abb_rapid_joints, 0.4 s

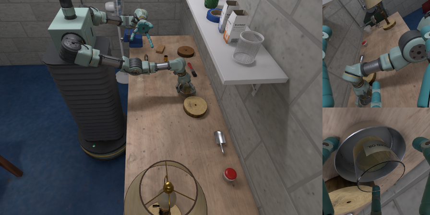R joints 60 -10 11 36 142 87 149, 741 -136 47, 38 4 -93, 92 11 38, 125, tips 0 -71 146, 61 35 146, -61 34 146. L joints 58 35 -45 121 -96 50 -122, 445 -38 396, 9 -99 -13, -100 -8 -3, 142, tips 0 82 147, 71 -41 147, -71 -41 147. Torso joints 461. Camera 432 -1127 1005, 8 64 -76, 100 -9 3
T_ROB_R: MoveAbsJ [59.9,-9.7,11.0,36.4,142.1,86.8,149.1], vmax, fine, tool0;
T_ROB_R: g_MoveTo 125.1;
T_ROB_R: Set_thumb [0.0,-71.3,146.2];
T_ROB_R: Set_index [61.2,35.0,146.3];
T_ROB_R: Set_middle [-60.7,34.4,146.4];
T_ROB_L: MoveAbsJ [58.2,34.8,-44.8,120.6,-96.0,50.5,-121.5], vmax, fine, tool0;
T_ROB_L: g_MoveTo 142.1;
T_ROB_L: Set_thumb [0.0,82.0,146.6];
T_ROB_L: Set_index [71.1,-41.0,146.5];
T_ROB_L: Set_middle [-71.1,-41.0,146.5];
Set_torso [461.1];

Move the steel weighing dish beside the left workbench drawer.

T_ROB_R: MoveAbsJ [56.9,-11.1,13.3,42.8,143.7,79.8,149.2], vmax, fine, tool0;
T_ROB_R: g_MoveTo 124.0;
T_ROB_R: Set_thumb [0.0,-68.9,146.2];
T_ROB_R: Set_index [61.3,35.1,146.1];
T_ROB_R: Set_middle [-60.9,34.7,146.2];
T_ROB_L: MoveAbsJ [58.3,34.8,-44.8,120.5,-96.0,50.5,-121.5], vmax, fine, tool0;
